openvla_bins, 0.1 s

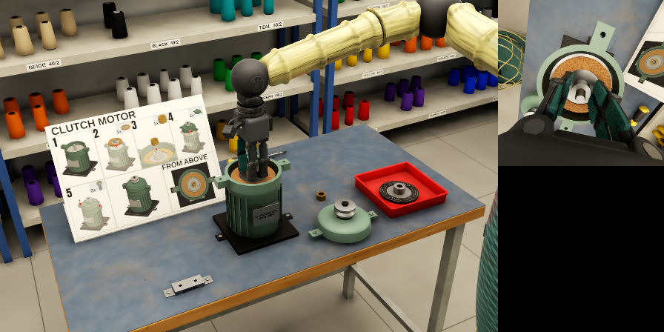R 9 3 1349, 3 86 51, -47 -44 77, 38. Base. Camera 882, -3 -86 -52

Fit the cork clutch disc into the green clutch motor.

128 128 128 128 128 128 110 128 128 128
